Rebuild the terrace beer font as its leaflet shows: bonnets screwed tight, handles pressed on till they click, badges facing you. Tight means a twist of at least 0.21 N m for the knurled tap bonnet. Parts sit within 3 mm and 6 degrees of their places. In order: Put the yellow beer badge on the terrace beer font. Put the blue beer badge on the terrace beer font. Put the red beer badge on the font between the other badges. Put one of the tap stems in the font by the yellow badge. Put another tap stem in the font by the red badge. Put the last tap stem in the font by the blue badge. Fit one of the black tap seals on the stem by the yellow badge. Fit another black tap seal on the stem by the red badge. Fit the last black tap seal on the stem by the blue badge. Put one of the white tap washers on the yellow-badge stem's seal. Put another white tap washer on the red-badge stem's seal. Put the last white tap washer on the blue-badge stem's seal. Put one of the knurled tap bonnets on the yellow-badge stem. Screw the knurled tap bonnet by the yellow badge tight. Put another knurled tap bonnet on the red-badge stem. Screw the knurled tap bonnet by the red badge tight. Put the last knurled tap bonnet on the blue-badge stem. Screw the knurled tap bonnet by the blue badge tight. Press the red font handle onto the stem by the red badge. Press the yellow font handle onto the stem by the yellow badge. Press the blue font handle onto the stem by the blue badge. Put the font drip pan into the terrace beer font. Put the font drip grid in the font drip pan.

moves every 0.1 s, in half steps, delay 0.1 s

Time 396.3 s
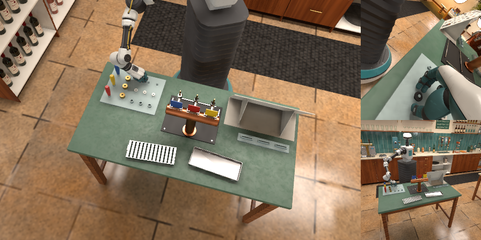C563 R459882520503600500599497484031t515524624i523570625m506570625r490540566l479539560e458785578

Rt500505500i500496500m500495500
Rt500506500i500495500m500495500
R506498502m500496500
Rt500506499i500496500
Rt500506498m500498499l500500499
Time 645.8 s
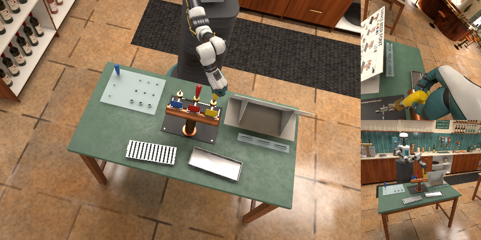C563 R562801451502600499565498424019t515528624i524561626m506562625r490543556l478542551e542785540

R503498503
hold
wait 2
R501502503t501519494i498488496
R501508503
R501514503
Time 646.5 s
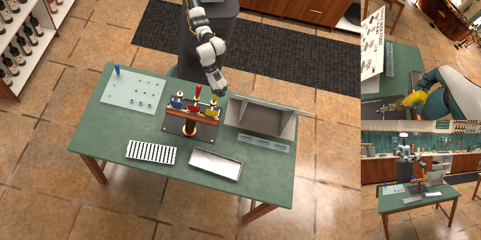C563 R562801450502600498565498424019t514528624i524561626m506562625r490543556l478542551e542786540

R501518503t502521494
R501520503t502524492i498486495m500490495
R501522503t503526491i497485495m500489495
R501522503t503527490i497485494m500488495
R501520503
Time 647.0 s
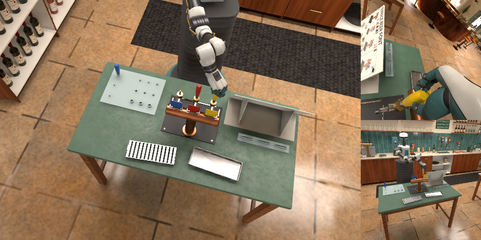C563 R562802451502600497565497424018t514528624i524561625m506561624r490543556l478542551e542786540

R501510503
R501500503
R501494503
R503490503
R502490505t503524492i497486495m499490495
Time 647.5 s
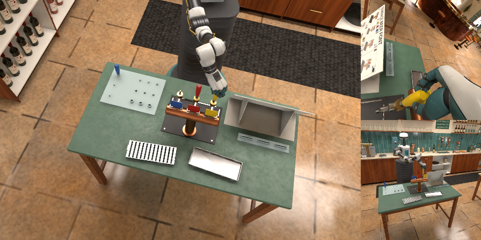C563 R562802450501600499565498424018t514528624i524561625m506562625r490543556l478542551e542785540

R502490505t503519495i498489497m500492497
Rt503521494i498488496m500491496
Rt503523493i498486495m500490496
Rt502519494i498489496m499492496
Rt501506499i499496499m500497499
Rt500499500i499501500m500501500
Rt500497500i499504500m500503500
